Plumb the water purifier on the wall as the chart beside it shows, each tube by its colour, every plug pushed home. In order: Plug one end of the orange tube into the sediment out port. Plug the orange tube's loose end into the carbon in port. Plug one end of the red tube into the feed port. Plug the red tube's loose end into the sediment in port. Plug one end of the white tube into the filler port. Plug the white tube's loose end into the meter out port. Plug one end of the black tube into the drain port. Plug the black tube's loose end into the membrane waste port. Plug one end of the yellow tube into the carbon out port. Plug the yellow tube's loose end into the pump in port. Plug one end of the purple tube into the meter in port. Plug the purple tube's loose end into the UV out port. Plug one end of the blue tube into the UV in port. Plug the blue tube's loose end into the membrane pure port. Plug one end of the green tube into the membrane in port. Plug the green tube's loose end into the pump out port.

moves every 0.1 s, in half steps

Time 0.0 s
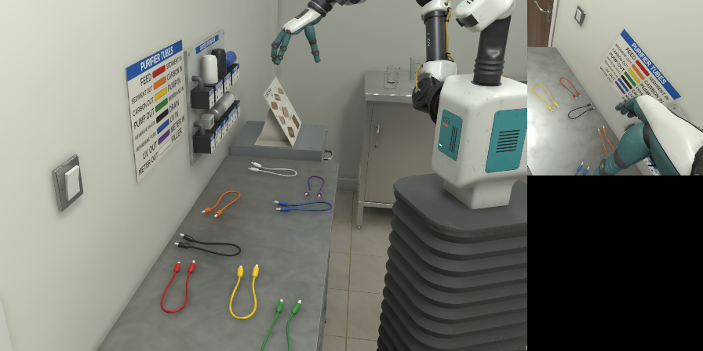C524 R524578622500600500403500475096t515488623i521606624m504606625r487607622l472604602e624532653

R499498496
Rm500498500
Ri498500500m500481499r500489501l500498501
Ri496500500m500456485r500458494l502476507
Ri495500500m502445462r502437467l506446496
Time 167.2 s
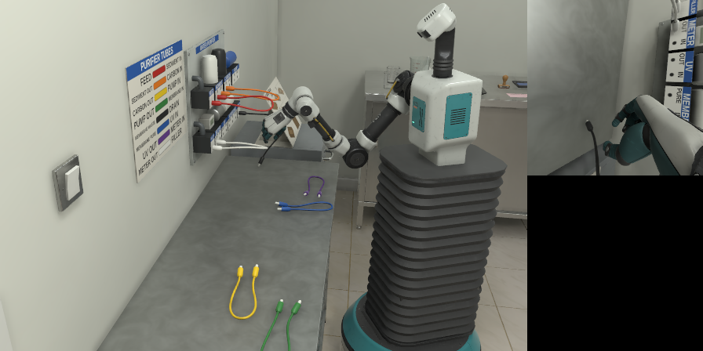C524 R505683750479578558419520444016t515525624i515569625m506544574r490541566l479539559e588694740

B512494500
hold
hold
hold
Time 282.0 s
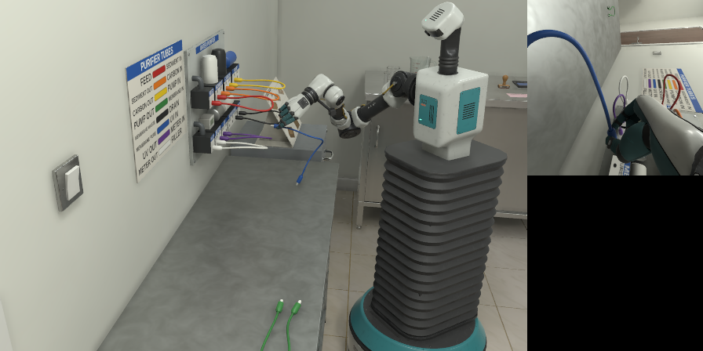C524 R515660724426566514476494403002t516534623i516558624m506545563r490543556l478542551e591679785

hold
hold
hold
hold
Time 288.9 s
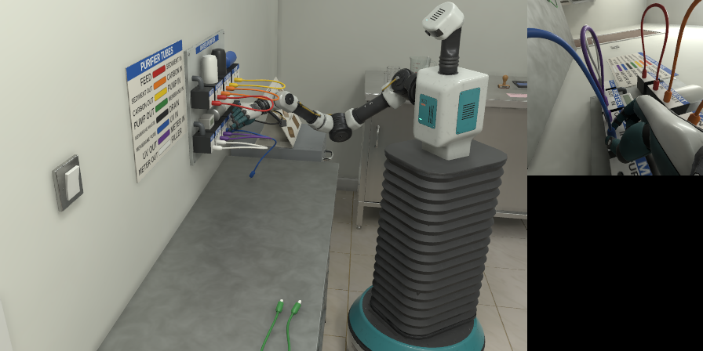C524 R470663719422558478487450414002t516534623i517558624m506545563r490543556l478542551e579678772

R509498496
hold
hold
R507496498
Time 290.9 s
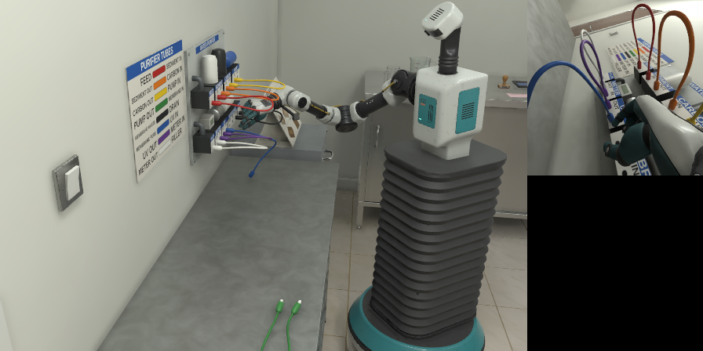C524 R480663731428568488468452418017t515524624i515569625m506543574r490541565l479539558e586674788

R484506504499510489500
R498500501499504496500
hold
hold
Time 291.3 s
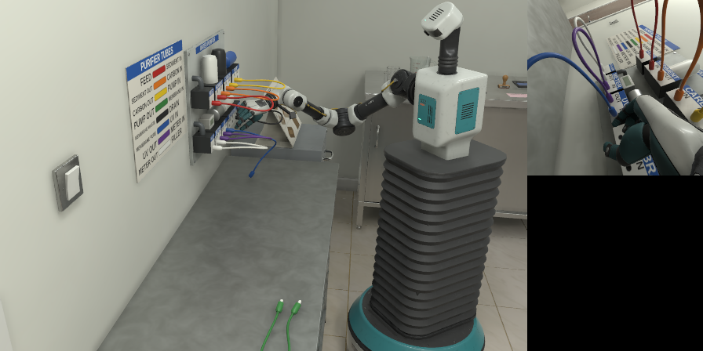C524 R478665732431572491461454420017t515524624i515569625m506543574r490540566l478539559e584676784

R502496499 B499501500
B492505499
B481514499
B471521498
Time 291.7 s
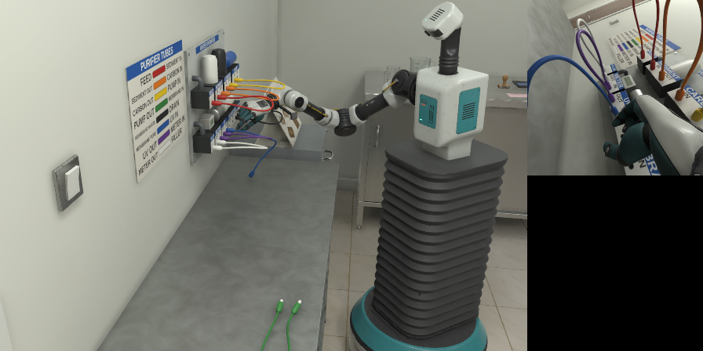C524 R480666732432573491461454420017t515524624i515569625m506543574r490540566l478539559e589675784

B469522498
B476516499
hold
hold
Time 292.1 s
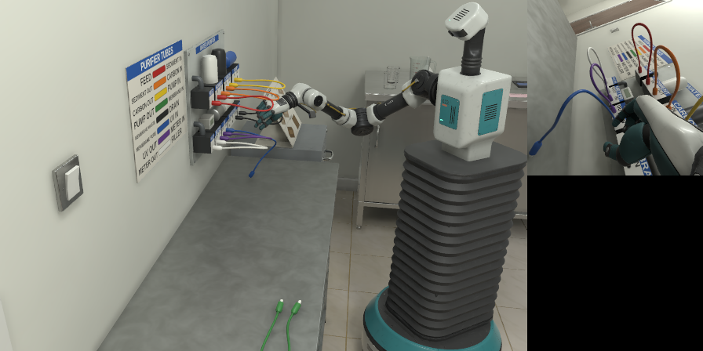C524 R496663731430571492462453420017t515524624i515569625m506543574r490540566l478539559e601675782

hold
hold
hold
hold
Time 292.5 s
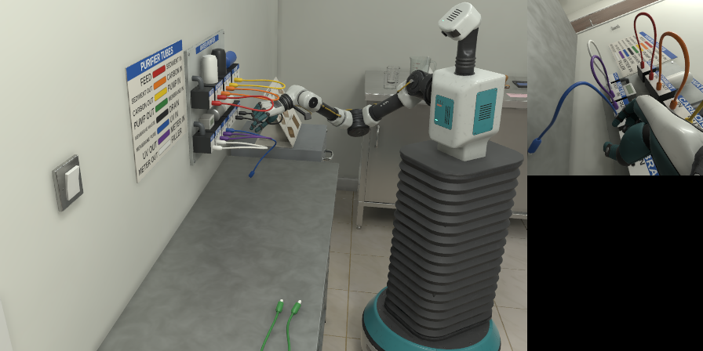C524 R492665731431572492461454420017t515524624i515569625m506543574r490540566l478539559e600676783

hold
hold
hold
hold
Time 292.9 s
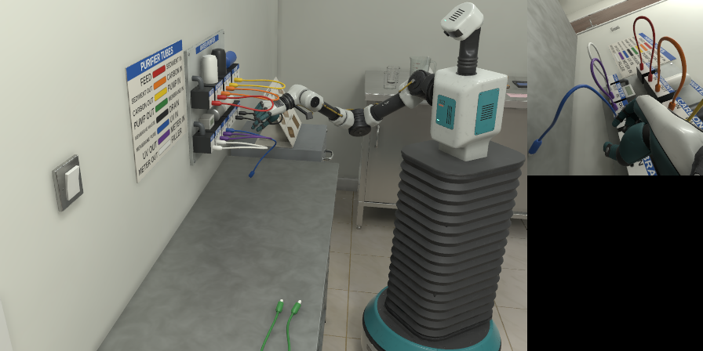C524 R493665731431572492461454420017t515524624i515569625m506543574r490540566l478539559e601676782

R502498500500502498500
R497512505499508489500
R489532512497514481500
R482554516494524467500
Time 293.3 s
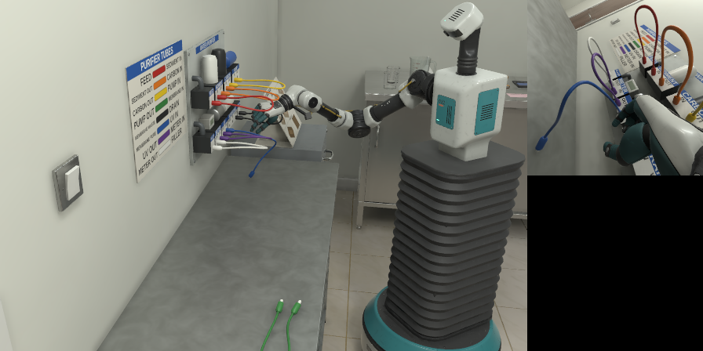C524 R492668733436577494454456423017t515524624i515569625m506543574r490540566l478539559e599677780

R482568514494530459500
R488574507493532453500
R494576500494532451500
R494572490494530457500
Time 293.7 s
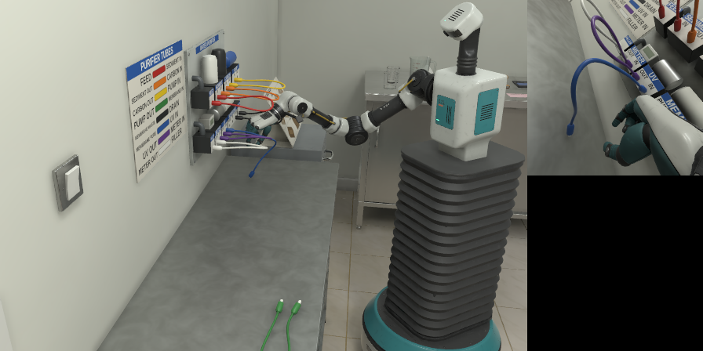C524 R490685735464593501427472438017t515524624i515569625m506543574r490540566l478539559e594680766

R490568483497524464500
R484556483499514479500
R479540486502506492500
R485522492
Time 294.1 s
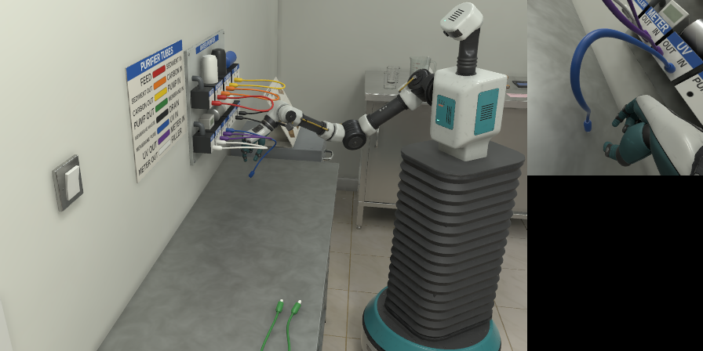C524 R487698732481598503416486447017t515524624i515569625m506543574r490540566l478539559e590679754

hold
hold
hold
hold
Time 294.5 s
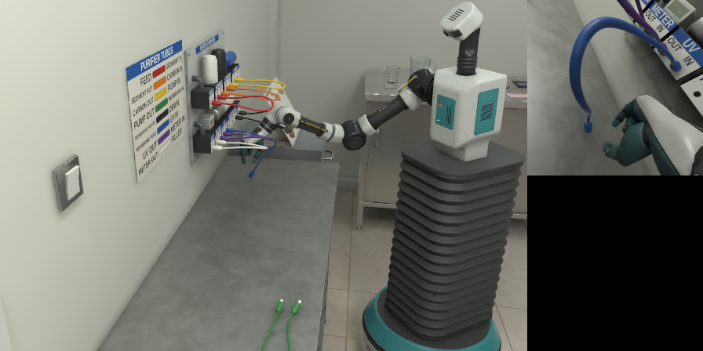C524 R486699732481598504416485447017t515524624i515569625m506543574r490540566l478539559e590679753

R505510487
R511526474500500502500
R515534467
R514528469501500502500
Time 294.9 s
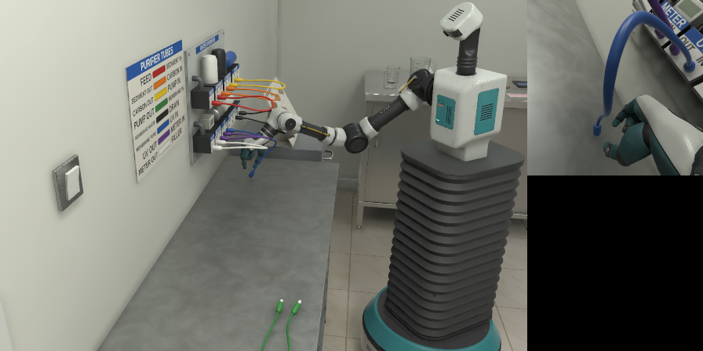C524 R487704727480598504416485447017t515524624i515569625m506543574r490540566l478539559e592682750

R513520472
R512514478
hold
R505500495
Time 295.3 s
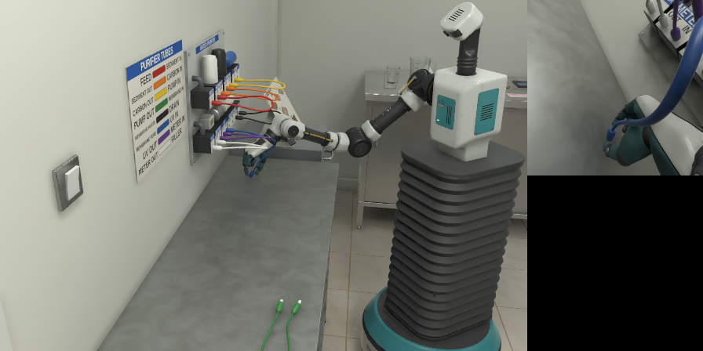C524 R489708723479598504416485447017t515524624i515569625m506543574r490540566l478539559e594685747

hold
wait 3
Rt501508499i501493499m500500499r500500499
Rt500505500i500496500m500501500r500500501
Rt500504500i500496500m500500501r500500501
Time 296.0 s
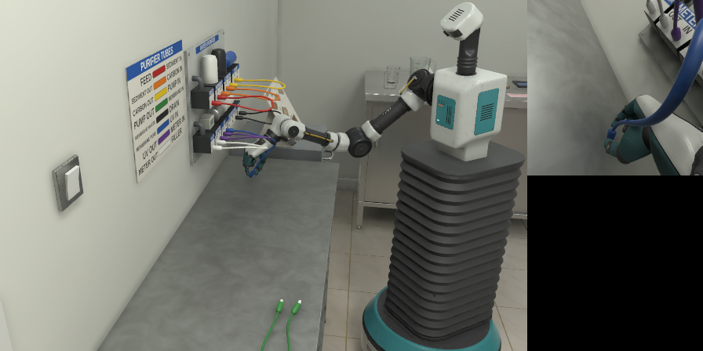C524 R489708723479598504416485447010t515529624i515565625m506544574r490540566l478539559e594685747

Rt501512497i502488497m500500499r500500499l501500499
Rt500501500i500499500m500500501r500500499l501500500
Rt501509497i501491497m500500499r500500498l500500499
Rt501513496i502487496m500500497r500500497l500500497
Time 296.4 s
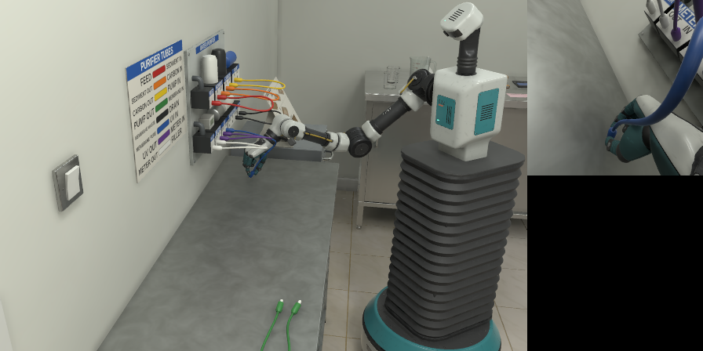C524 R489708723479598504416485447003t516534623i516560624m506544574r490540565l479539558e594685747

Rt502524491i504476490
Rt504532485i506469484m500500497r500500497
Rt504534483i505467482m500500497r500500497l501501498
Rt505531485i503469484m500500497l501501498
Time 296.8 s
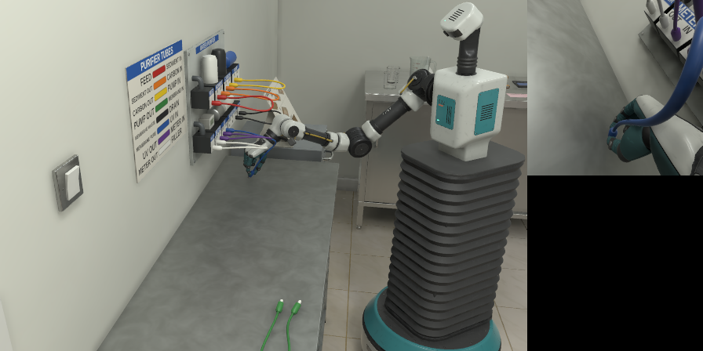C524 R489708723479598504416485447001t513535623i517559624m506544569r490540561l479540555e594685747

Rt505524490i503476489m500500497r500500497l501501498
Rt504517494i502482493m500500497l500500498
Rt505516495i501483494m500500497r500501497l500500498
Rt505517494m500500497l500500498
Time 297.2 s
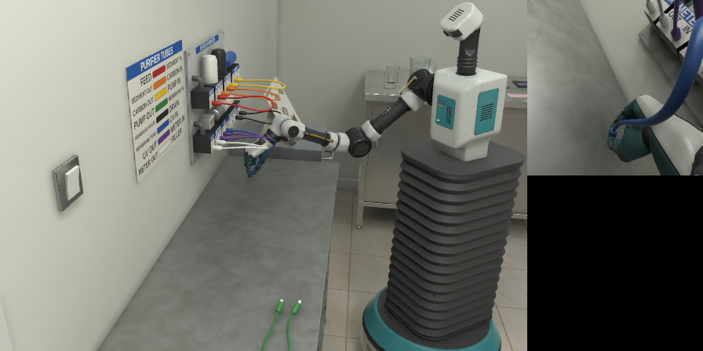C524 R489708723479598504416485447002t512534623i516559625m506544565r490540558l479541552e594685747

Rt505519494i503481493m500500497l500501498
Rt505520493i504480492m500501498r500501499
Rt505521493i504479492
Rt505522492i504479491r500501499
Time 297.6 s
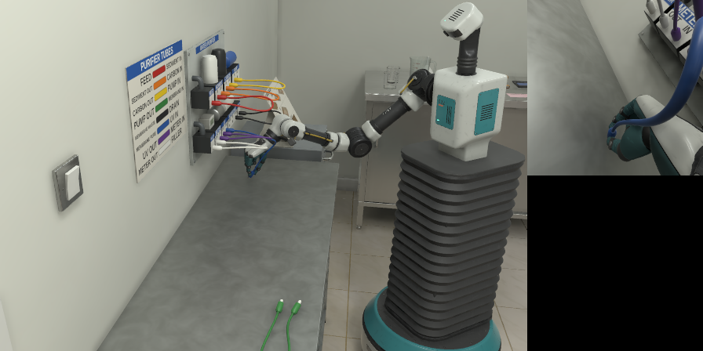C524 R489708723479598504416485447001t512535623i520559625m507545563r490541556l478541551e594685747

Rt505523491i501478490r499502499
Ri497477489
Rt507521492i494479490
Rt509522492i498476489
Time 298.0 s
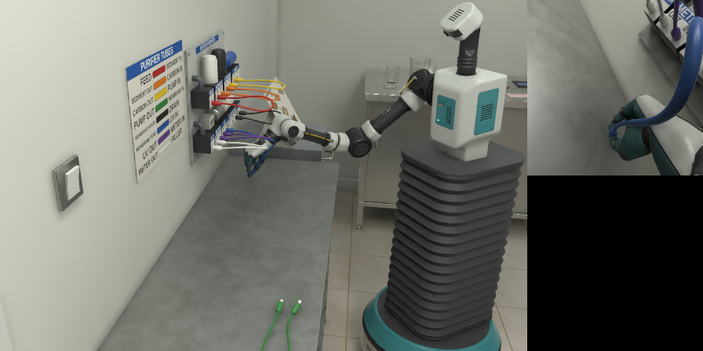C524 R489708723479598504416485447000t507537623i518559625m507545563r490543556l478542551e594685747

Rt510524491i501474488
R501484502t510526489i503472487
R498460510t510527489i503472486
R495436521504494509500t511528488i504471485
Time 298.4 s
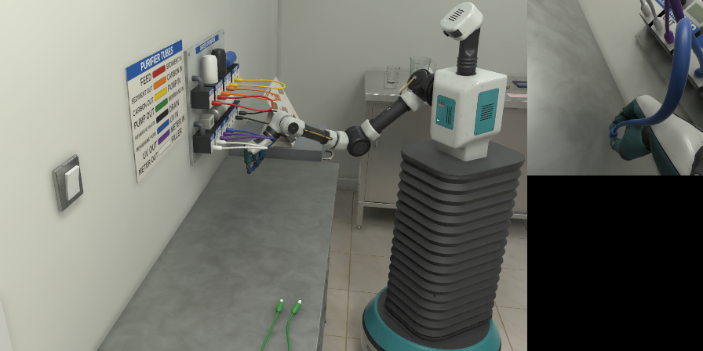C524 R488703725479598504417484447000t507537623i517558625m507545563r490543556l478542551e593684748

R494424533511486523500t511529488i504470485
R498426541516478535500t512529487
R502428540520474542500t512530487i506469484
R509430531524472545500t512533485i505467482
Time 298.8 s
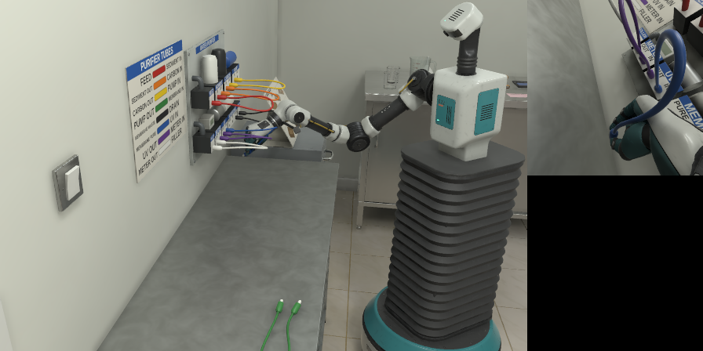C524 R487688733454588510432472432000t506537623i516558625m507545563r490543556l478542551e595683759

R516428518526470546500t512535483i506465480
R521428507526468544500t513537482i507463479
R524430496527466542500t514537481i506463478
R523432489527466542500
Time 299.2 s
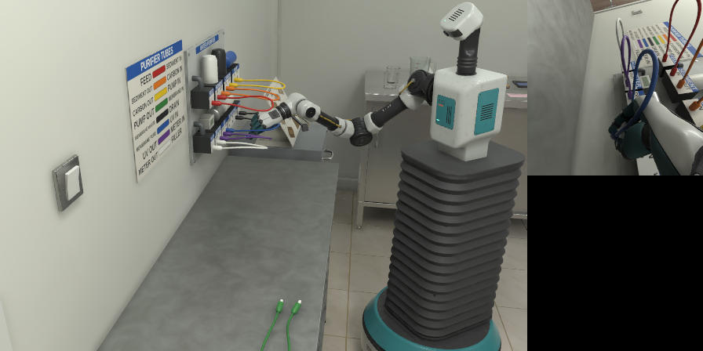C524 R489673734426567511460469414000t497542619i518549623m507545563r490543556l478542551e600682772

R518436484525468541500t520535483
R501444488520474534500t521525488i503484489
R472462495515484522500t516520490i502494497
R452478502507490512500t515518492i501495498
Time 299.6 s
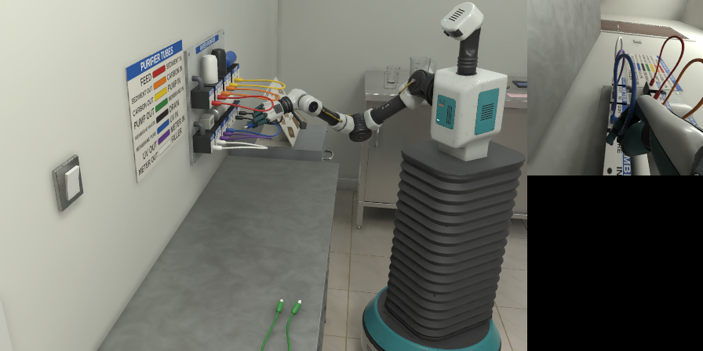C524 R486663732412548505480475405000t503553617i520532614m507545563r490543556l478542551e600679777

R450490502t514512495i500499500
R463494501t513509497i500501501m500500499
R484494498t512505499i499504503
Rt512502501i499507505
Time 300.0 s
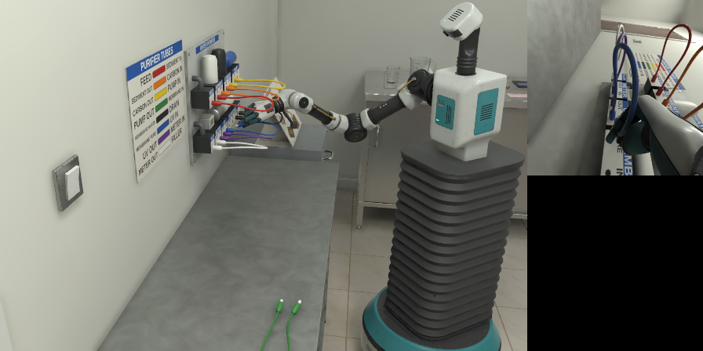C524 R479663732412547504482474405000t503552618i520534616m506546563r490543556l478542551e595677772

hold
Rt513504500i499505503m500499500
Rt512507498i499503501
Ri500501500
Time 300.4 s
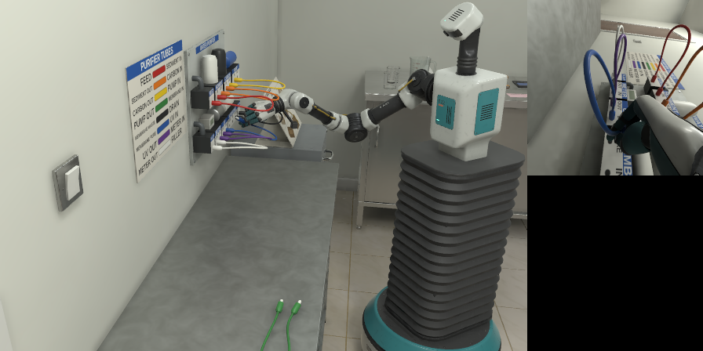C524 R480663732412547504482474405000t506549620i519538618m506545562r490543556l478542551e595677772

R502496499
hold
Rt510502500i499507503m500500502r500499502l500499501
Rt508488503i497520506m500498504r500498506l501498505
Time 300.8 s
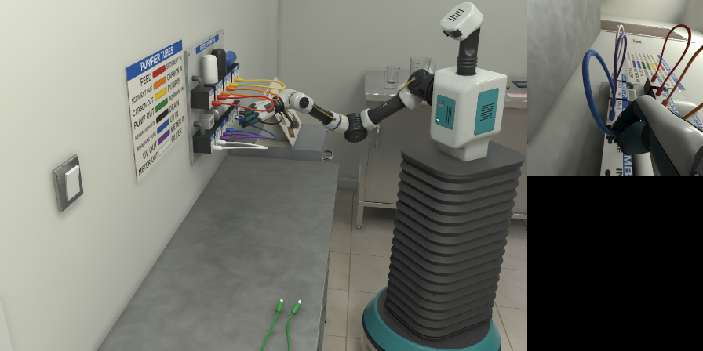C524 R479663732412547504482474405000t508548620i519541619m506545564r490542557l478541551e595677771

Rt506478504i496529507m500498511r500498505
Rt506476504i496527505m500499509r500499507l501499507
Rt507481503i497520504m500498504
Rt503493501i499506501m500501502r500499503
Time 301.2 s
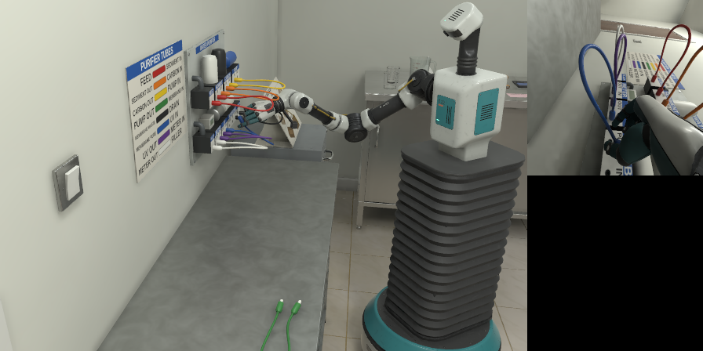C524 R480663732412547504482474405016t515525624i515569625m507542573r490541565l479539559e595677771

Rr500500502l500500501
Rm500501501
Ri500499500
hold
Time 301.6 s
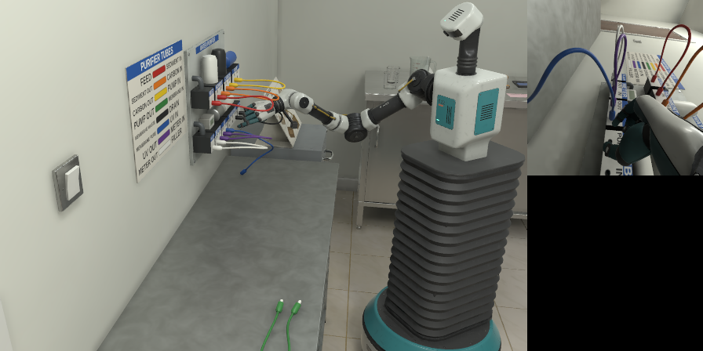C524 R480663732412547504482474405017t515524624i515569626m507543574r490541566l479539559e595677771

hold
R504494499
R519482505
R538470514
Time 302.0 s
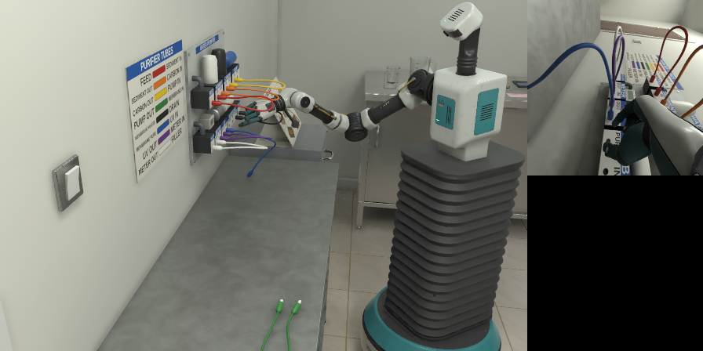C524 R482661733412547504482474405017t515524624i515569626m507543574r490541566l479539559e596677773

R558470515
R568480509500502502500
R565490498500500500500
R554494489500498500500
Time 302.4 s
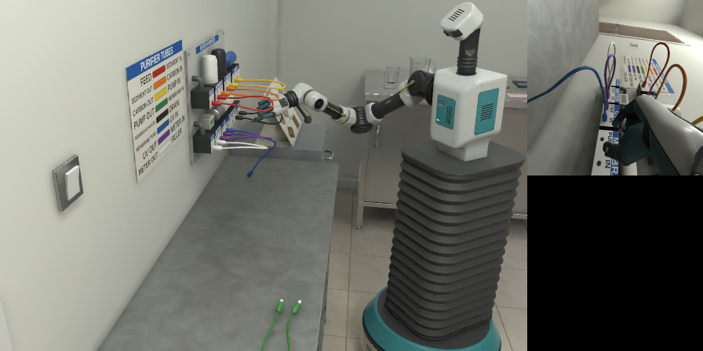C524 R494658735412547504482474405017t515524624i515569626m507543574r490541566l479539559e603674787

R532496489
hold
hold
hold
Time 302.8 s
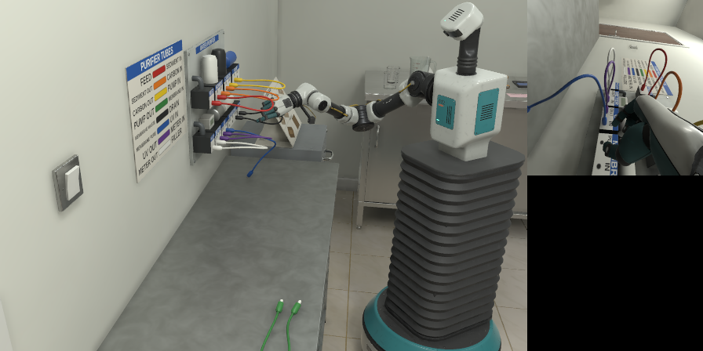C524 R497658734412547504482474405017t515524624i515569626m507543574r490541566l479539559e605673790

R494508507496506493500
R484520515490514483500
R476534521486522474500
R472544522481526468500
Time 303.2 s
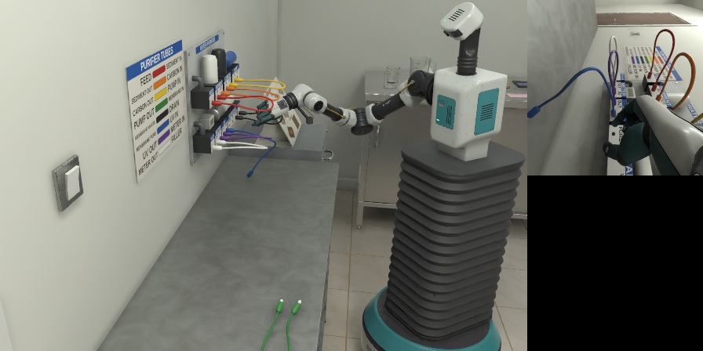C524 R493664737420559509468471410017t515524624i515569626m507543574r490541566l479539559e603675786

R475554518478530464500
R478562513477534459500
R483562504477534459500
R489562495475532459500
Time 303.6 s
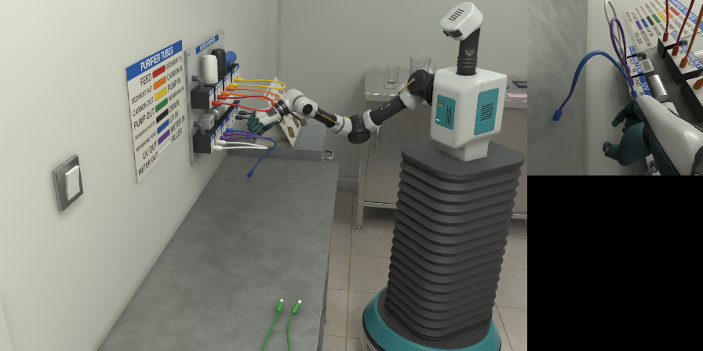C524 R489679740443581514440471426017t515524624i515569626m507543574r490541566l479539559e599680774

R493560486477530459500
R495558478481528460500
R493556471484524465500
R489552470488518472500
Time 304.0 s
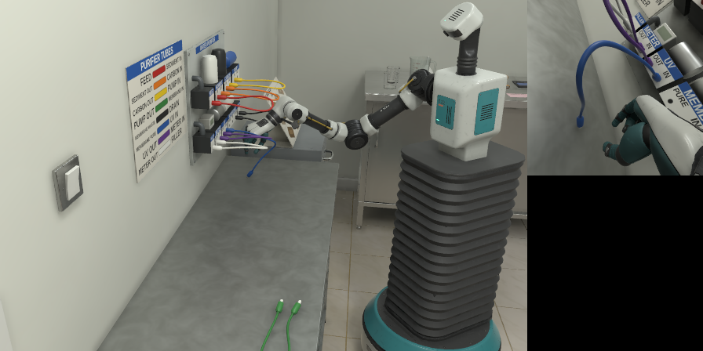C524 R488692735470595510421481442017t515524624i515569626m507543574r490541566l479539559e593681760

R482544475494510484500
R480534482
R487516493
hold
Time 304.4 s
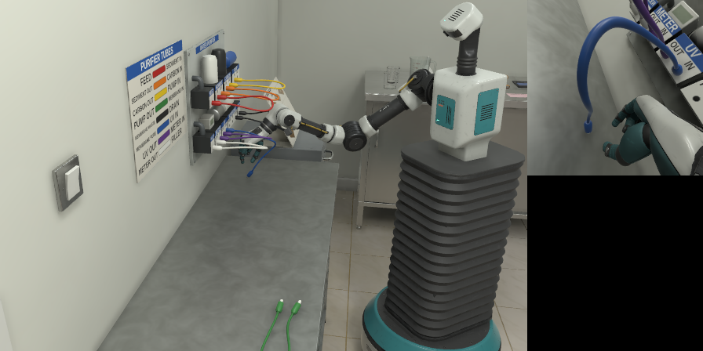C524 R484699732475596509418484445017t515524624i515569626m507543574r490541566l479539559e590680752

R502494500
R502496499
R503500497
R505512487500502500500
R510526476
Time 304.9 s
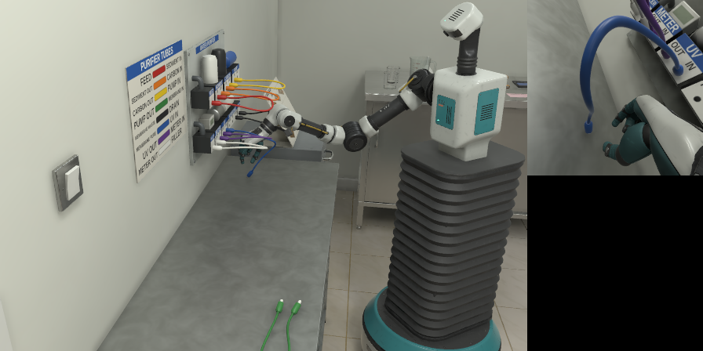C524 R485700731475596509418484445017t515524624i515569626m507543574r490541566l479539559e591681751

R514532470
R516530469
R515524475
R511516480
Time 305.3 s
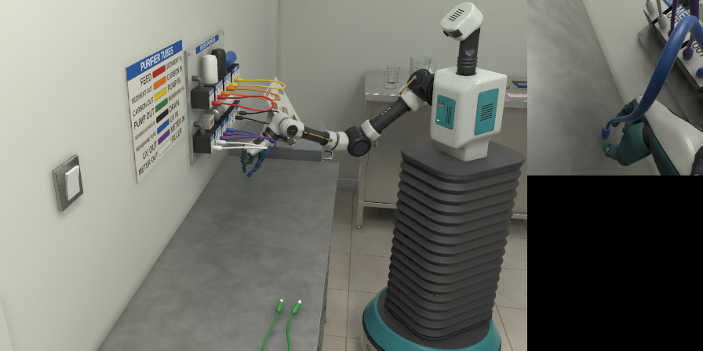C524 R487707726475596509418484445017t515524624i515569626m507543574r490541566l479539559e594684747

R507508489
hold
hold
hold
R502494499t500501500i500499500
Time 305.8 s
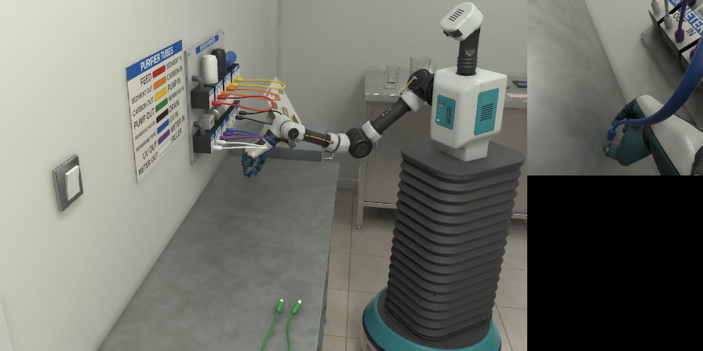C524 R488708724475596509418484445017t515524624i515569626m507543574r490541566l479539559e595685746

R502494499502502500500t500508498i501492498r500500499
Rt500505500i500495500r500499500
Rt500505499i500495499
Rt501517495i502483494m500500498r500500498l500500498
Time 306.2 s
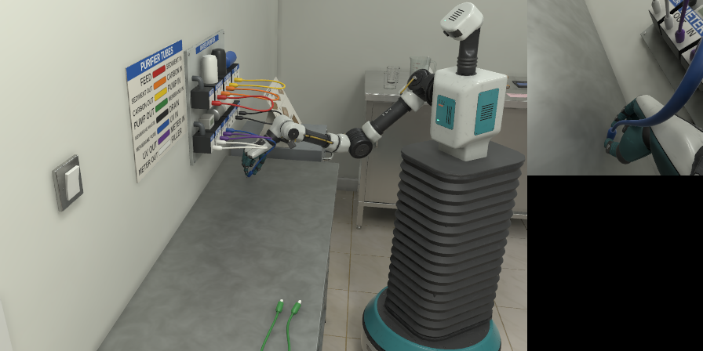C524 R488708724475596510417484446008t515530624i515563625m507543574r490540566l479539559e595685746

Rt500504499i501494499m499500500r500500499l501500500
Rt501512496i502487496m500500498r500501498l500500498
Rt502522492i504479491m500500497r500500497l501500497
Rt504531486i506470485
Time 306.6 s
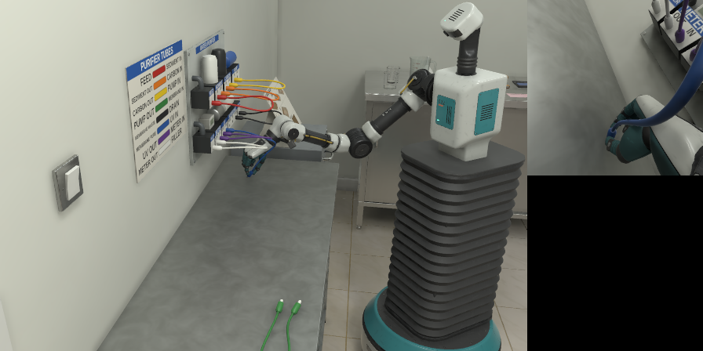C524 R488708724475596510417484446003t516534623i517559624m506543571r490540564l479539557e595685746

Rt504532485i506469483m500500497r500500497l501501498
Rt504534484i505467482m500500497r500500497l500501498
Rt505534483m500500497l500500498
Rm500500497r500501497l500500498
